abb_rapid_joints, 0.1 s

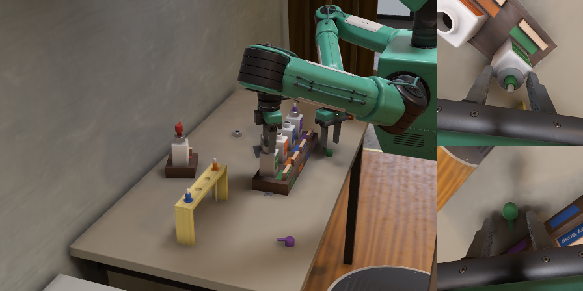R joints 99 27 -113 139 -100 71 141, 321 -81 54, 0 0 -100, 49 87 0, 46. L joints 121 43 -125 128 -79 67 112, 443 185 134, 0 0 -100, -60 80 0, 48. Torso joints 573. Base. Camera -104 1645 867, 40 -81 -43, -90 -43 -3
T_ROB_R: MoveAbsJ [99.1,26.5,-113.5,138.8,-99.6,71.2,141.4], vmax, fine, tool0;
T_ROB_R: g_MoveTo 45.8;
T_ROB_L: MoveAbsJ [121.4,43.1,-124.9,127.7,-78.8,67.1,112.5], vmax, fine, tool0;
T_ROB_L: g_MoveTo 48.0;
Set_torso [573.2];
Set_base [0.0,0.0,0.0];

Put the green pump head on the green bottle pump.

T_ROB_L: MoveAbsJ [121.3,43.1,-124.9,127.7,-78.9,67.1,112.2], vmax, fine, tool0;
T_ROB_L: g_MoveTo 25.0;
Set_base [-0.1,0.0,0.0];
